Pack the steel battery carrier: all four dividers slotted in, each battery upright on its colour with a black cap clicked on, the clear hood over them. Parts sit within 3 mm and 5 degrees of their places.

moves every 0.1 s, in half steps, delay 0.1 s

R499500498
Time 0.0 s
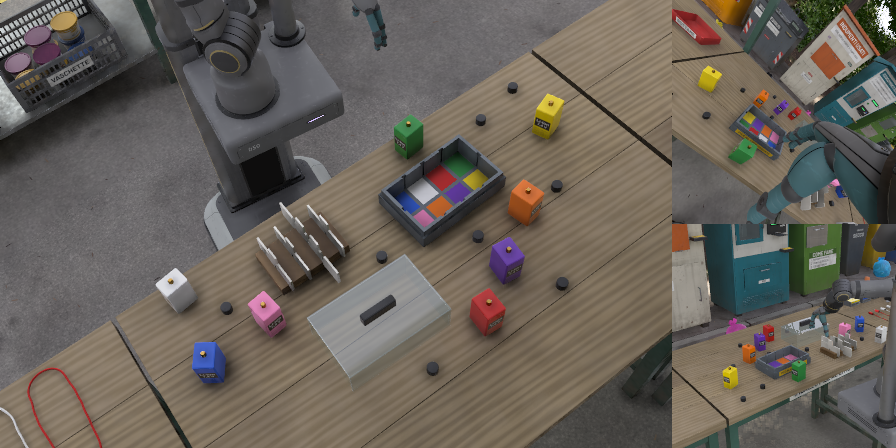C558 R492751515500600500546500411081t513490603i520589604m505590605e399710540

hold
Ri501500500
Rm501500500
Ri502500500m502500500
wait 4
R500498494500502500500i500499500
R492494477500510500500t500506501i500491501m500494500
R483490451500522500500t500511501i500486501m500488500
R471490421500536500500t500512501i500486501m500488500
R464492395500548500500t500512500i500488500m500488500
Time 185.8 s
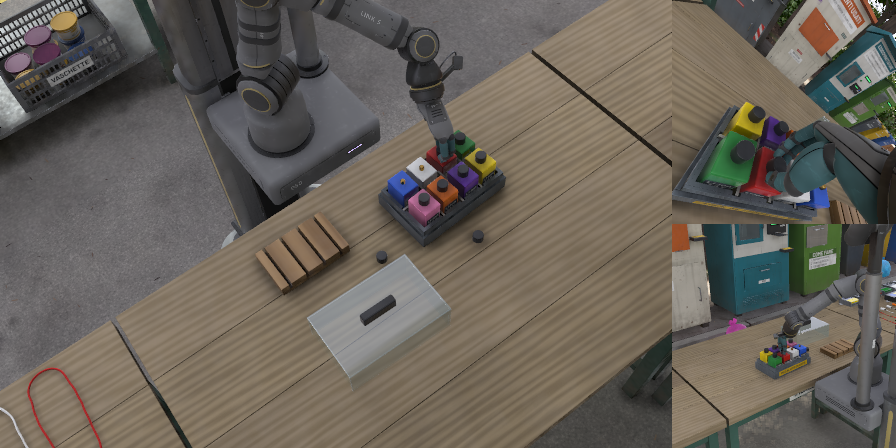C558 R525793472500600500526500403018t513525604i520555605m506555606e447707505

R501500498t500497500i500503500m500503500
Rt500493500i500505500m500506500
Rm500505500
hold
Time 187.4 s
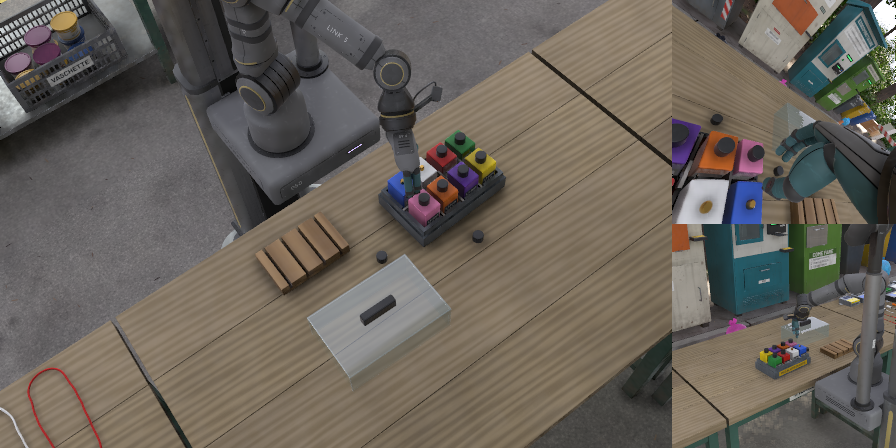C558 R506784446500600500506500400032t513518604i520561605m506562606e439707507

R443554416499518502500
R458580437499514502500
R469594455498508501500
R479592471498506499500
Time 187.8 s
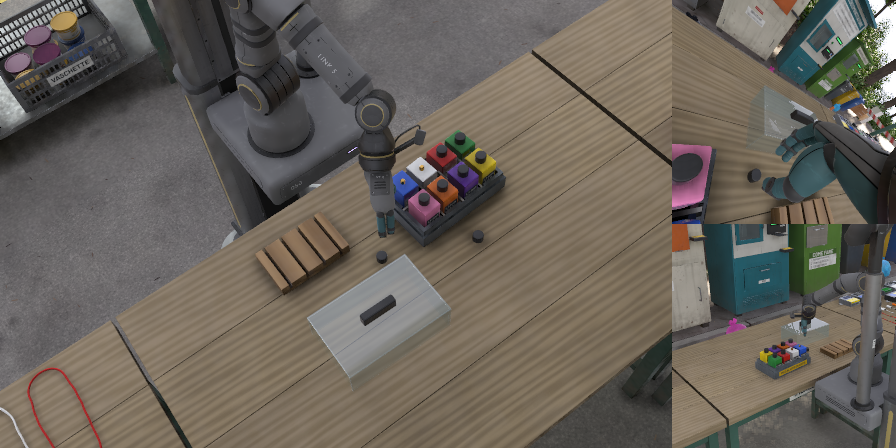C558 R495792430500600501494501400032t513518604i520561605m506562606e443707502

R487578481
R495554490
R497528495
hold
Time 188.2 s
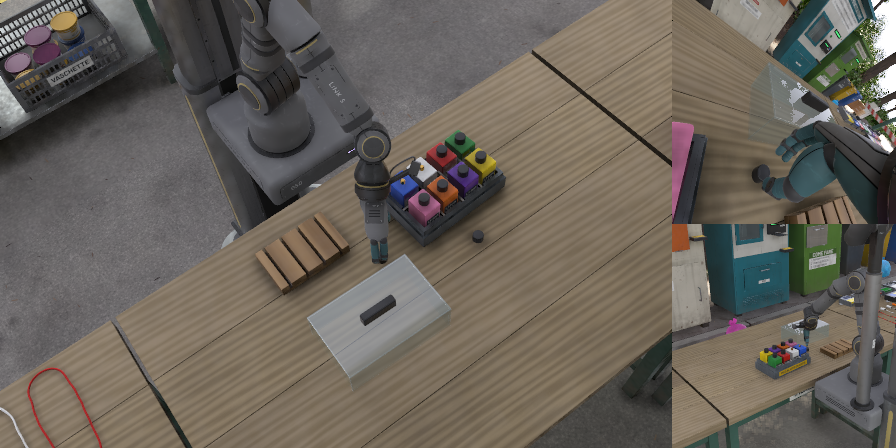C558 R492807426500600500491500400032t513518604i520561605m506562606e450709495

hold
hold
R500512500
R502526501
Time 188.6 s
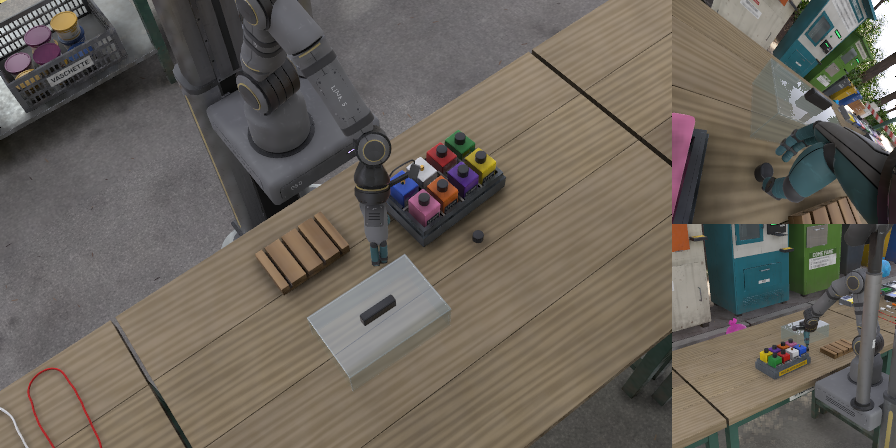C558 R492808426500600500491500400032t513518604i520561605m506562606e451709494

R501536502
R500534500
R498522499
hold
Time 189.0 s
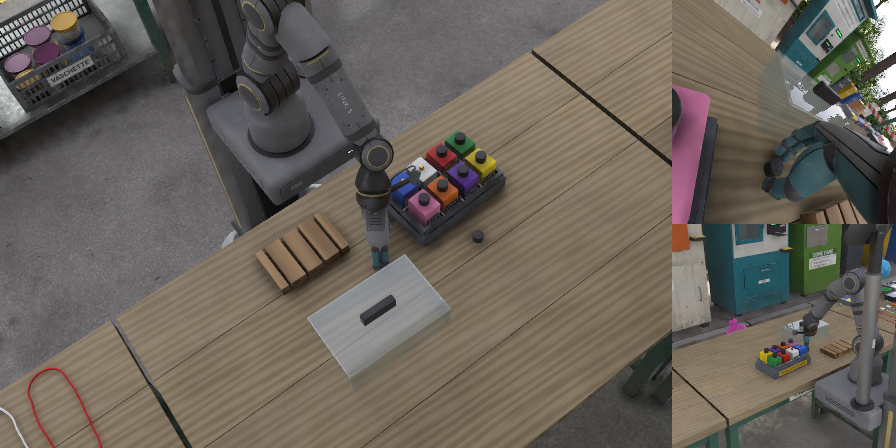C558 R492814426500600500491500400032t513518604i520561605m506562606e454710492

hold
hold
Rt500505500i500496500m499494500
hold
Rt499505500i500496500m500494500
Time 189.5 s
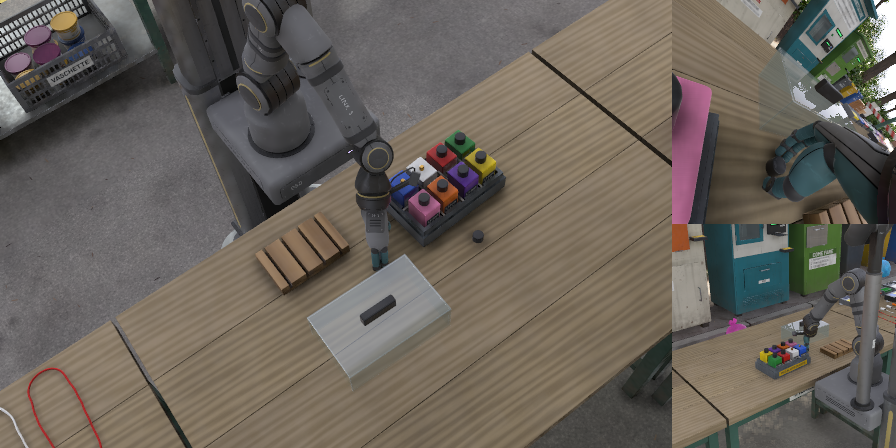C558 R492815426500600500491500400027t513520604i520559605m505559606e455710491

Rt499504500i500496500m500494499
Rt500504500i500496500m500494500
Ri500496500m500495500
Rt500499500i500496500m500501500
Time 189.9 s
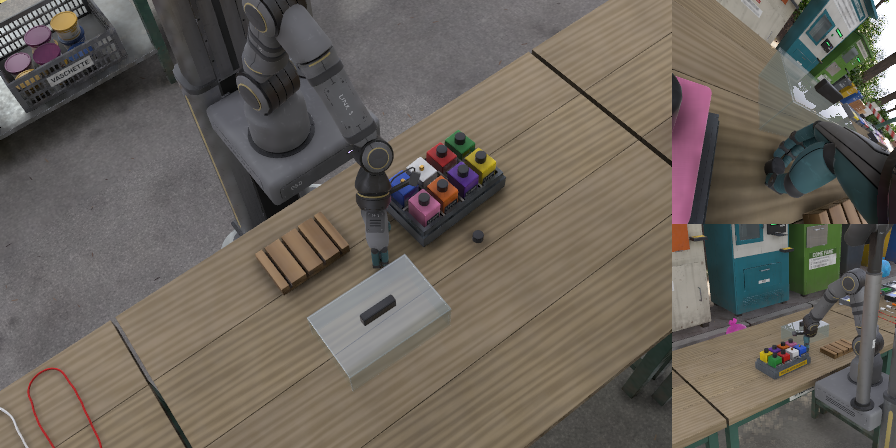C558 R492815426500600500491500400018t513523605i520555605m505553606e455710491

Rt500502499i500499500m500498499
Rt500507498i500499499m500496498
Rt501510498i500498499m500495498
R502488501500502500500t501507499m500497499
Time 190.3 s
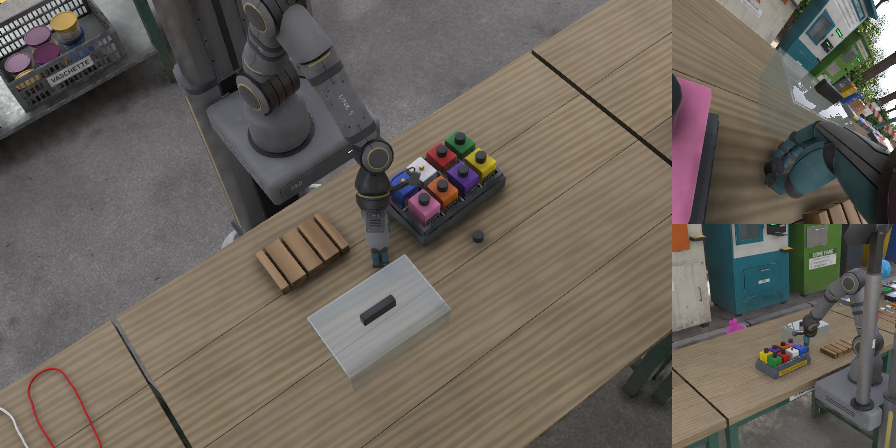C558 R492815426500600500491500400017t513523604i520554605m505552605e455710491

R503464505t500507498m500496498
R506434514500506500500i499497499
R510410524500508500500t500507498m500496499
R513396533500512500500
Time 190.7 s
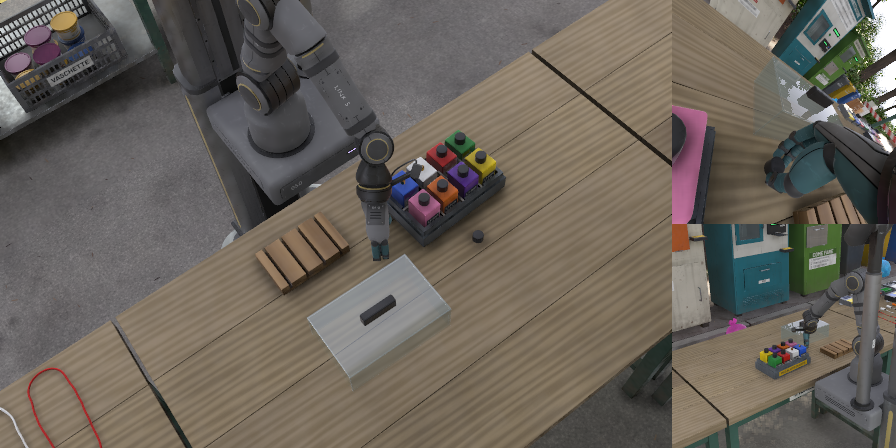C558 R493807428500600499489499401016t513524604i520554605m506552605e452709494

R515390540502514501500t500508498
R523404557502520501500t501509498i500496499m499495498
R533428579502528501500t501511498
R542458598500534500500
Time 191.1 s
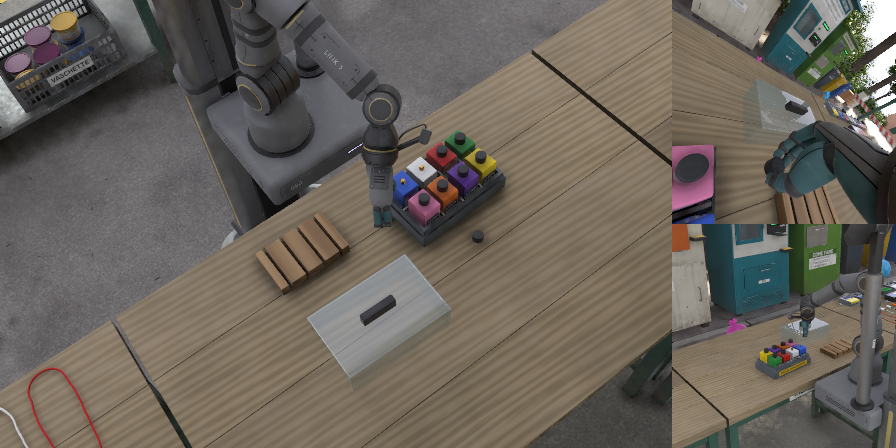C558 R496789436500600500480500402016t513525604i520554605m505552605e443707503

R543484607500536500500i499495499
R535506592500530500500t500510497
R525524562502522501500
R514528531502512501500
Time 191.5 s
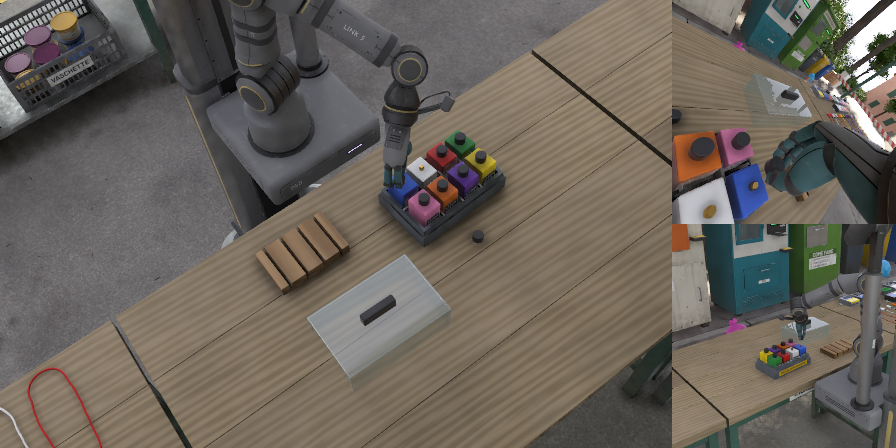C558 R503786454500600499461499408015t513525605i520554605m505552605e444707505

Rt500506498i499496499m501496498
hold
hold
Ri499497499m500497499
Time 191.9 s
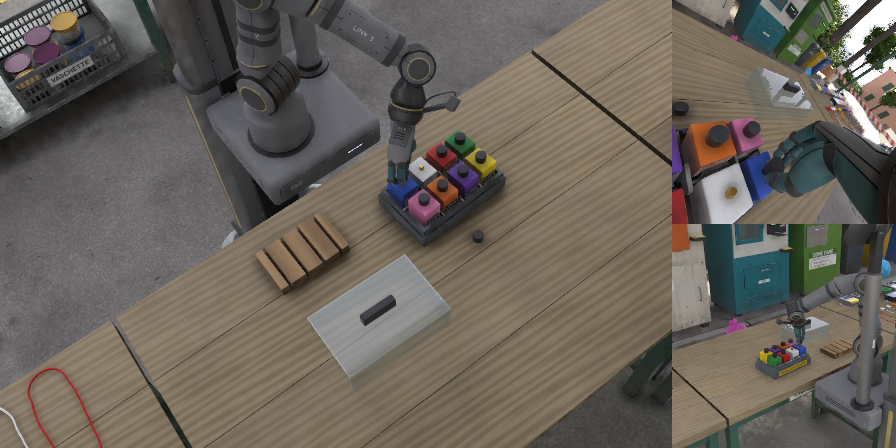C558 R505789456500600500458500409016t513524604i520554605m506552605e447707503

hold
R499504498
R498512499t501508498m499496499
R498518499
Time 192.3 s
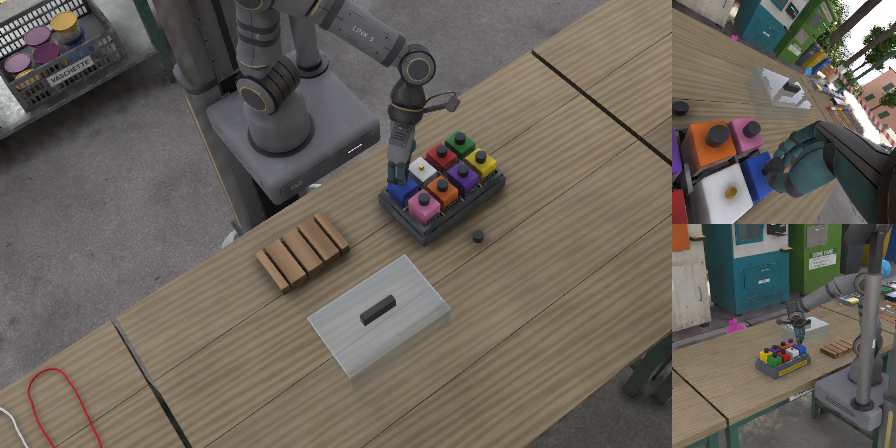C558 R504790456500600500458500409016t513524604i520554605m506552605e447707503

R498520499t501509498i500496499
R501514498m500496498
R499508498
Rt500507498
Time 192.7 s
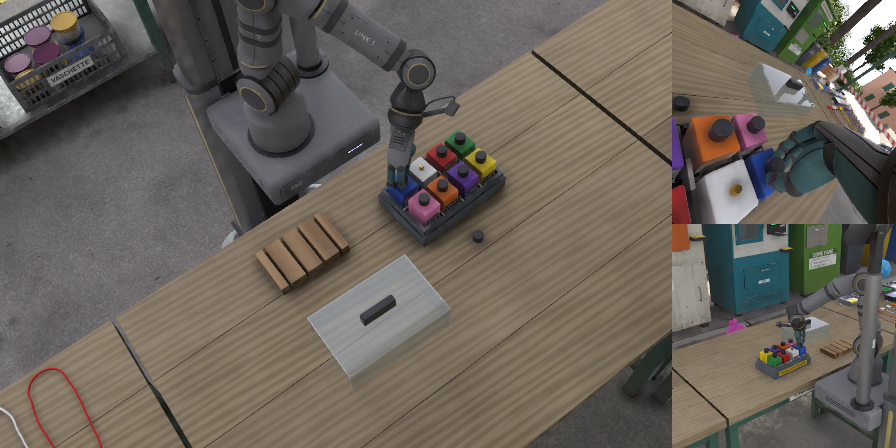C558 R504793456500600500458500409015t513525604i520554605m505551605e448707503

hold
R501500498
hold
Rt500504499i500498499m500498499
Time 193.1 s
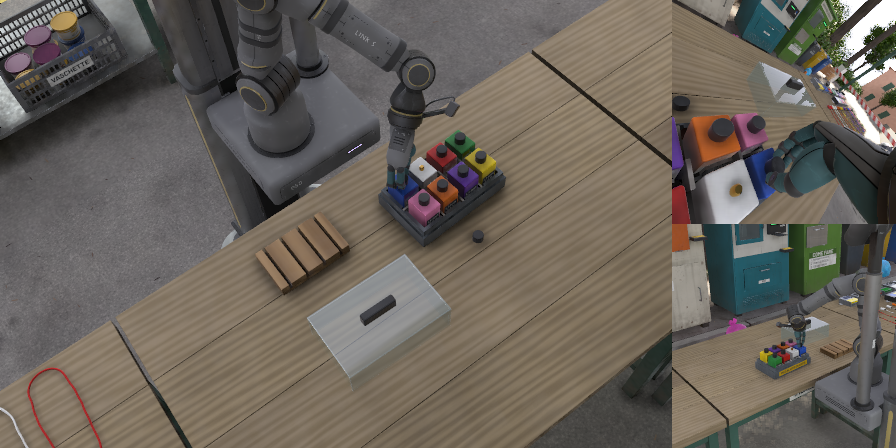C558 R504793456500600500458500409016t513525604i520554605m505551605e448707503

Rt501500500i500500501m500500501
Rt500499500i500501500m500501500
Rt500498500i500502500m500502500
Rt500498500i500502499m500502499
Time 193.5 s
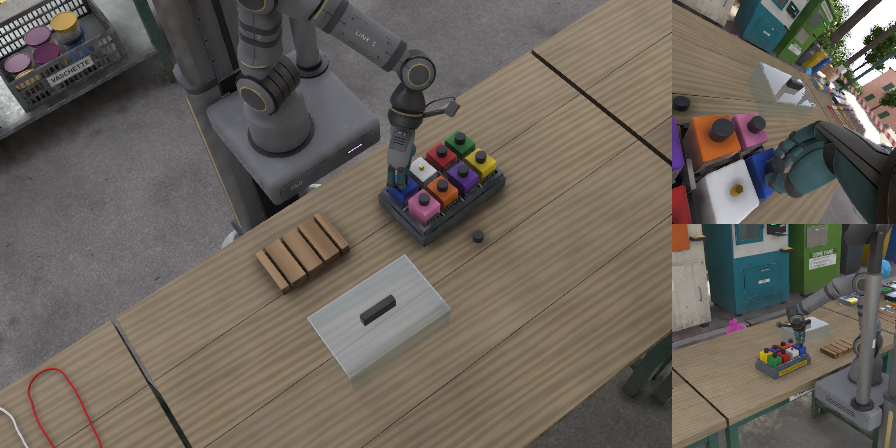C558 R504793456500600500458500409018t513523604i521555605m505553606e448707502

Rt500497500i500503500m500503500
Rt500495500i500506500m500508500
hold
hold
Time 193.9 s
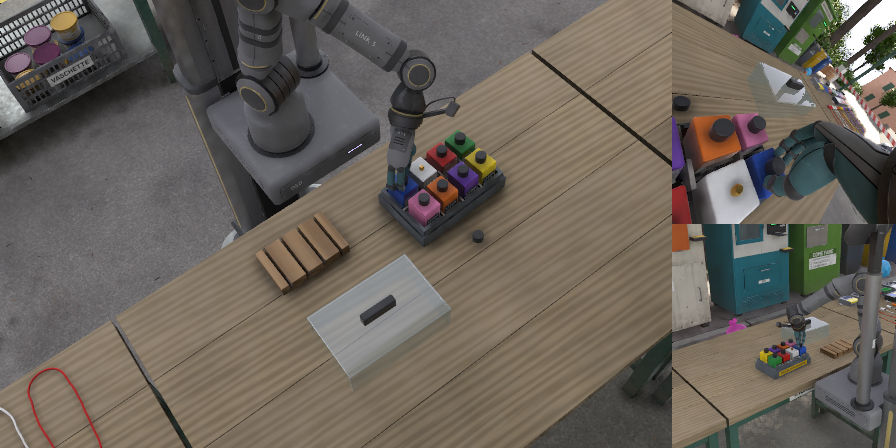C558 R504793456500600500458500409027t513519604i521560605m505558605e448707502

hold
R499486498t500499500
R499462498
R516448488500496500500
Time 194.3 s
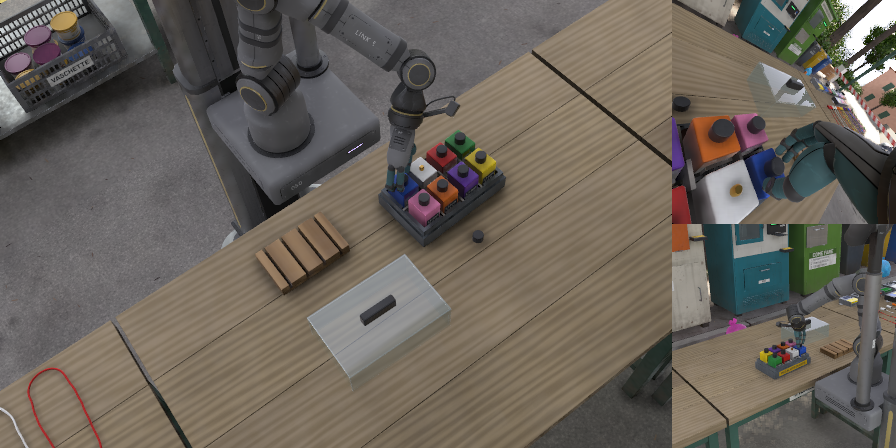C558 R504792456500600500458500409032t513518604i521562605m505562605e448707503

R546450470500486500500
R581468451500478500500
R605484435500472500500
R613498429500468500500
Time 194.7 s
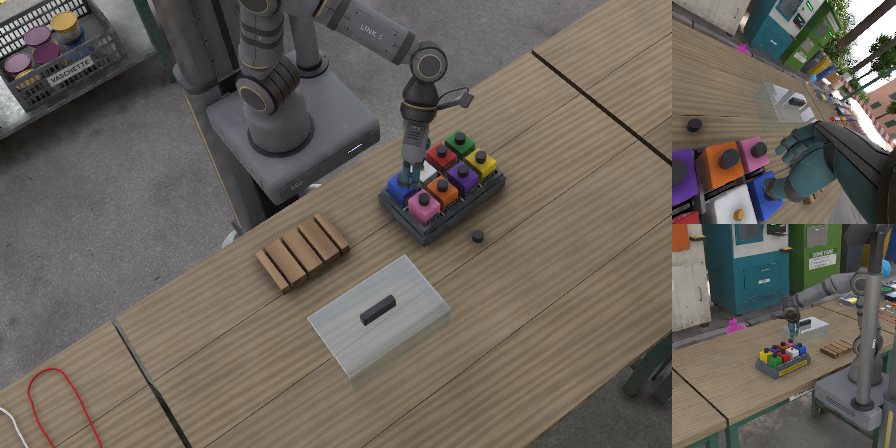C558 R513784451500600500466500406032t513517604i521562605m505562605e450708501

R615508428500466500500
R602528437499470498500
R581558451499476498500
R556584465499484498500
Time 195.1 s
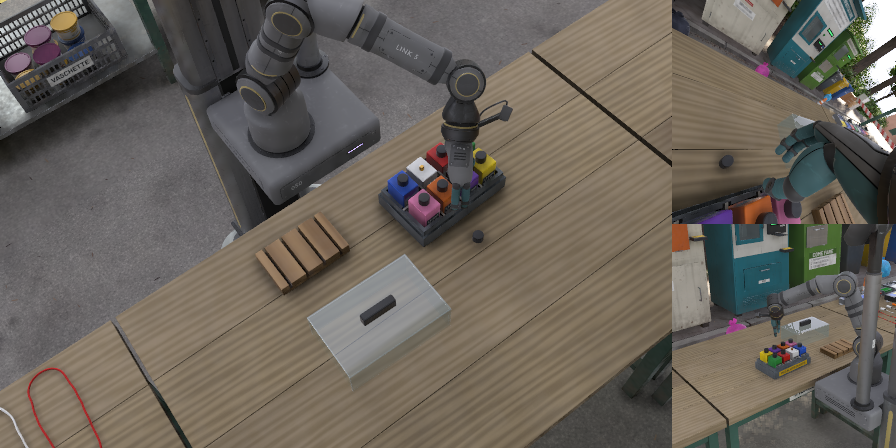C558 R533787439499600500483500401032t513517604i521562605m505562605e463713492

R538598478501488498500
R523594486
R513580491501496498500
R506554495
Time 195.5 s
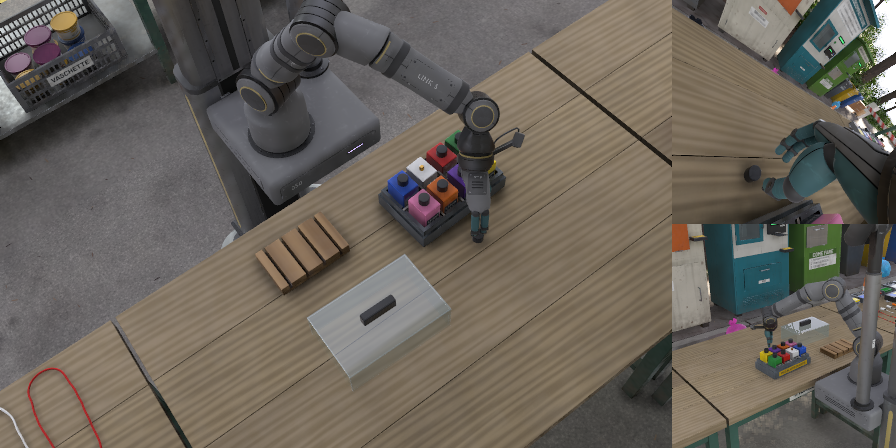C558 R539803435500600500490500401032t513517604i521562605m505562605e473719486

R501528496498498499500
hold
R498502499
hold
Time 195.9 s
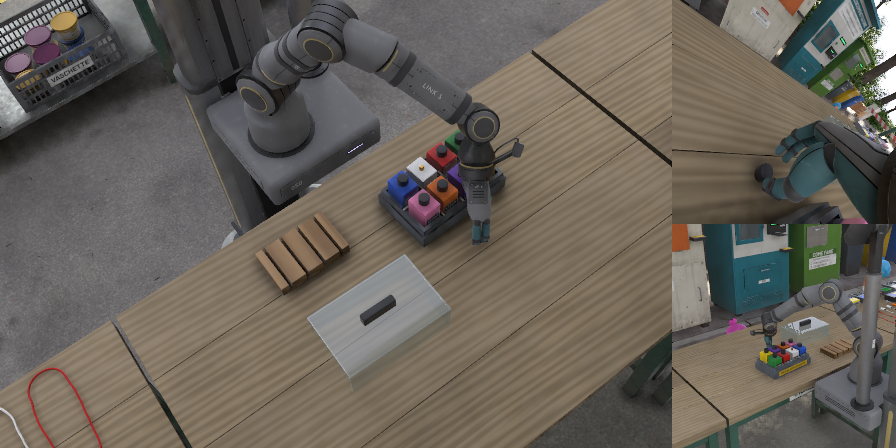C558 R540808435500600500491500400032t513517604i521562605m505562605e476722485

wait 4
R498498499
hold
hold
hold
R500514500
R500526500
R500536500
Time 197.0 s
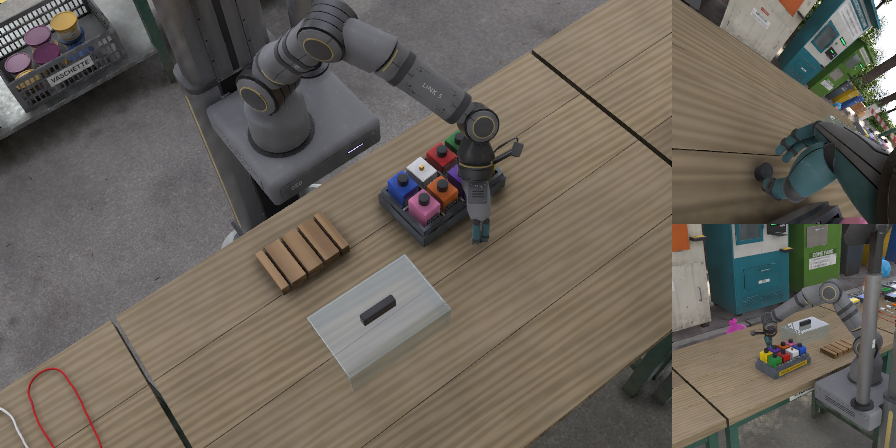C558 R540808435500600500491500400032t513517604i521562605m505562605e476722485

R499532498
R499522498
R499510498
hold
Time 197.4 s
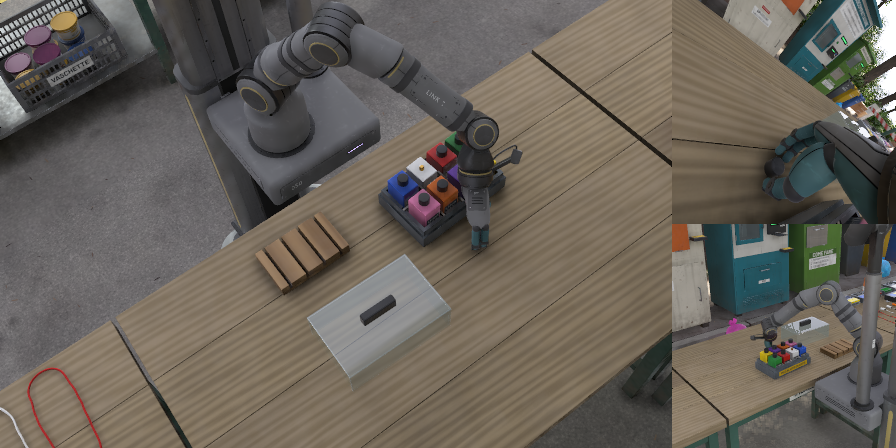C558 R540814435500600500491500400032t513517604i521562605m505562605e478724484

R498500499
hold
Rt500503500i499498500m500497500
Rt500505500i499496500m500495500
Ri500496500m500495500
Rt500504500i500496500m500495500
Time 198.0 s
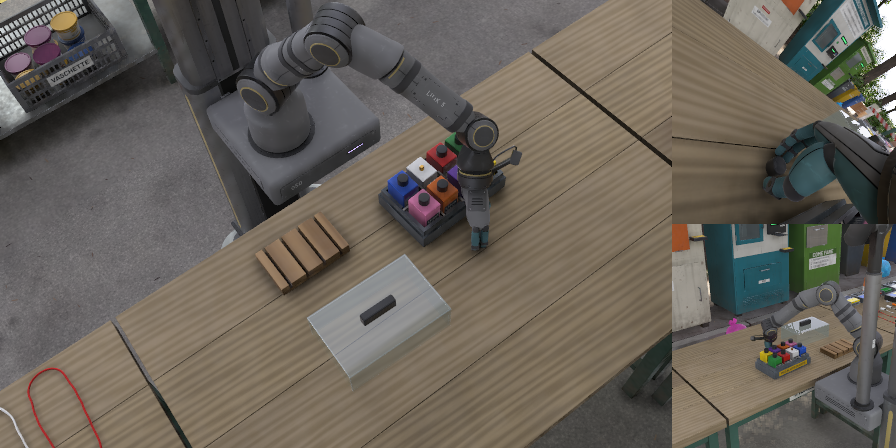C558 R540815435500600500491500400028t513519604i520560605m505559605e478724484

Rt500504500i500496500m500495500
Rt500504500i500496500m500495500
Ri500496500m500495500
Rt500499500i500496500m500500499
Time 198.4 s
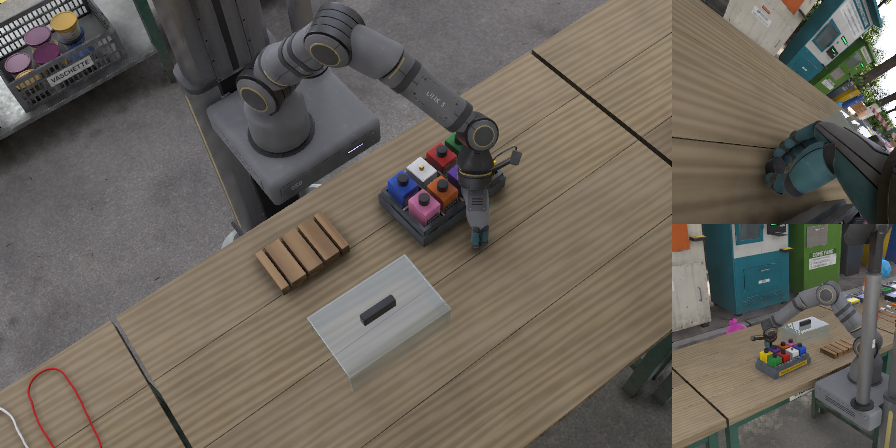C558 R540815435500600500491500400019t513523604i520556605m505554606e478724484

Rt500502499i499500500m500499499
Rt500507498i500499499m500497498
Rt501512497i500498499m500495498
Rt500508498i500497499m500496499
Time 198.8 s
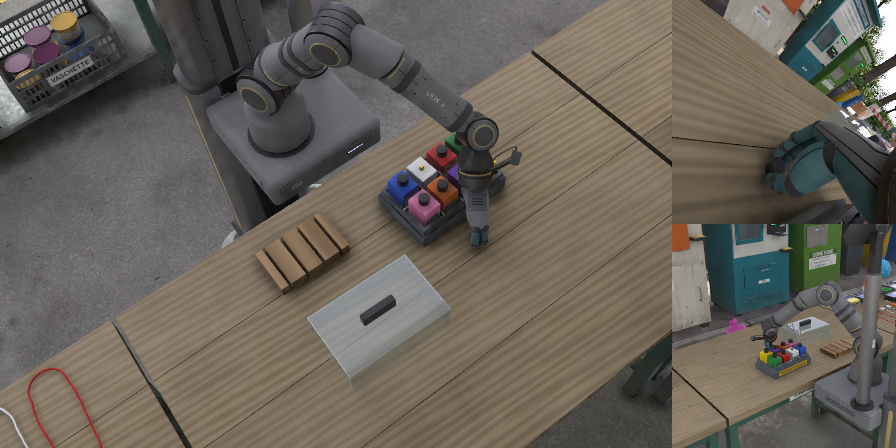C558 R540815435500600500491500400017t513524604i520554605m505553605e478724484

R498494499m500496499
R498474501i499496499
R497446503
R494416507t500507498
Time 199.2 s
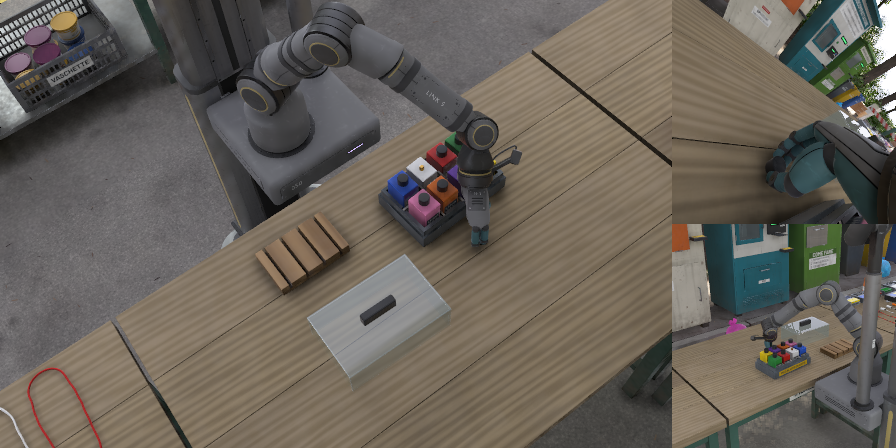C558 R540814435500600500491500400015t513525604i520554605m505552605e478723484

R489396509
R483386514
R477386522t500508498m500496498
R460404542m500495498
